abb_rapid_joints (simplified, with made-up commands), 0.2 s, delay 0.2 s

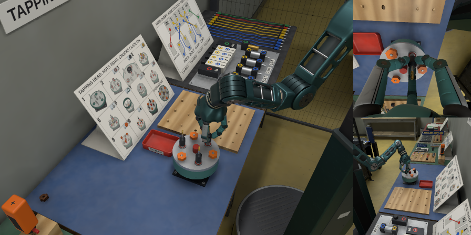R joints -97 27 92 -41 -105 -117, 93 450 123, 0 0 -100, -95 -31 0, 13, tips 0 -15 152, 13 8 151, -13 7 152. Torso joints 778. Base. Camera -535 771 846, 70 -23 -68, -32 -95 -1
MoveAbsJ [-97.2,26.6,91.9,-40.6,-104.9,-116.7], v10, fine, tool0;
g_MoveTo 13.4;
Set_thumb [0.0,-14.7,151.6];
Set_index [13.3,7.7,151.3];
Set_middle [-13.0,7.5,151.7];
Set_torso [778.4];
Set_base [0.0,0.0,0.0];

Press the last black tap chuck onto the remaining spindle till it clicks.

MoveAbsJ [-97.1,25.9,90.6,-40.3,-103.4,-115.4], v30, fine, tool0;
g_MoveTo 0.0;
Set_thumb [0.0,5.0,140.6];
Set_index [-10.5,-6.2,134.5];
Set_middle [11.9,-7.4,133.8];
